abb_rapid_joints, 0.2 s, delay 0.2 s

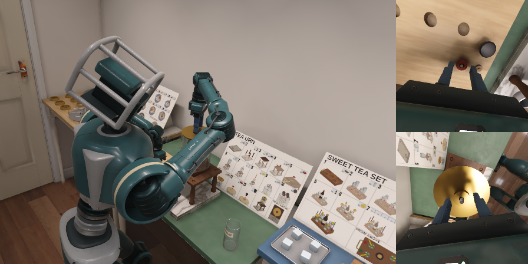R joints 113 -11 -86 61 110 -100 122, 423 129 361, 0 1 -100, -74 -67 0, 52. L joints 88 79 -116 126 -108 67 63, 316 330 50, 0 0 -100, 21 -98 0, 38. Torso joints 356. Base. Camera -192 -808 907, 49 74 -45, 85 -52 7
T_ROB_R: MoveAbsJ [113.0,-11.0,-86.2,60.8,110.4,-99.8,122.0], vmax, fine, tool0;
T_ROB_R: g_MoveTo 52.3;
T_ROB_L: MoveAbsJ [87.7,79.0,-116.3,125.8,-108.0,67.5,62.6], vmax, fine, tool0;
T_ROB_L: g_MoveTo 38.2;
Set_torso [355.7];
Set_base [0.0,0.0,0.0];

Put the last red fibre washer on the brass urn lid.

T_ROB_R: MoveAbsJ [112.8,1.8,-86.7,71.5,110.8,-100.3,120.0], vmax, fine, tool0;
T_ROB_L: MoveAbsJ [86.1,78.1,-116.9,124.7,-109.4,65.6,63.2], vmax, fine, tool0;
